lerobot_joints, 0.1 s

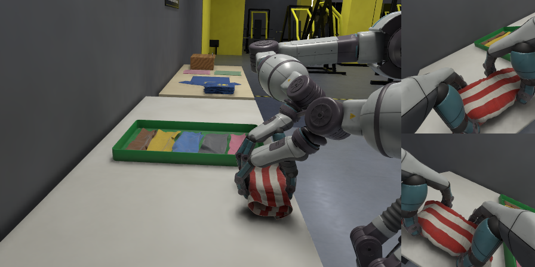R joints 109 13 -100 117 40 -82 109, 566 221 56, -2 20 -98, 100 9 0, 80, tips 22 5 153, 30 107 155, 6 104 155. L joints 88 87 -79 130 57 -44 52, 569 342 57, -2 -19 -98, -99 10 0, 80, tips 22 -5 153, 30 -106 155, 6 -105 154. Torso joints 450. Base. Camera 681 1133 465, 7 -95 -32, -100 -8 2
{"right_j1.pos": 109.0, "right_j2.pos": 13.0, "right_j3.pos": -99.6, "right_j4.pos": 117.2, "right_j5.pos": 40.0, "right_j6.pos": -82.0, "right_j7.pos": 109.4, "right_grip.pos": 68, "right_thumb_x.pos": 21.7, "right_thumb_y.pos": 4.6, "right_thumb_z.pos": 153.4, "right_index_x.pos": 30.1, "right_index_y.pos": 106.6, "right_index_z.pos": 154.6, "right_middle_x.pos": 5.7, "right_middle_y.pos": 104.4, "right_middle_z.pos": 154.6, "left_j1.pos": 87.8, "left_j2.pos": 87.1, "left_j3.pos": -78.5, "left_j4.pos": 129.6, "left_j5.pos": 57.3, "left_j6.pos": -44.2, "left_j7.pos": 51.8, "left_grip.pos": 67, "left_thumb_x.pos": 21.7, "left_thumb_y.pos": -4.8, "left_thumb_z.pos": 153.4, "left_index_x.pos": 29.7, "left_index_y.pos": -106.1, "left_index_z.pos": 154.6, "left_middle_x.pos": 5.6, "left_middle_y.pos": -104.7, "left_middle_z.pos": 154.2, "t1.pos": 450.4, "forward.pos": 0.0, "left.pos": 0.0, "turn_left.pos": 0.0}

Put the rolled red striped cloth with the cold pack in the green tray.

{"right_j1.pos": 110.2, "right_j2.pos": 13.4, "right_j3.pos": -98.3, "right_j4.pos": 117.7, "right_j5.pos": 41.8, "right_j6.pos": -82.4, "right_j7.pos": 108.6, "right_grip.pos": 55, "right_thumb_x.pos": 22.5, "right_thumb_y.pos": 25.8, "right_thumb_z.pos": 153.2, "right_index_x.pos": 29.8, "right_index_y.pos": 92.9, "right_index_z.pos": 154.3, "right_middle_x.pos": 5.9, "right_middle_y.pos": 97.2, "right_middle_z.pos": 153.6, "left_j1.pos": 89.1, "left_j2.pos": 87.3, "left_j3.pos": -77.4, "left_j4.pos": 130.0, "left_j5.pos": 59.8, "left_j6.pos": -45.8, "left_j7.pos": 50.6, "left_grip.pos": 55, "left_thumb_x.pos": 21.8, "left_thumb_y.pos": -25.8, "left_thumb_z.pos": 152.5, "left_index_x.pos": 30.0, "left_index_y.pos": -93.8, "left_index_z.pos": 153.9, "left_middle_x.pos": 6.4, "left_middle_y.pos": -96.6, "left_middle_z.pos": 153.2, "t1.pos": 450.8, "forward.pos": 0.1, "left.pos": -0.1, "turn_left.pos": 0.0}
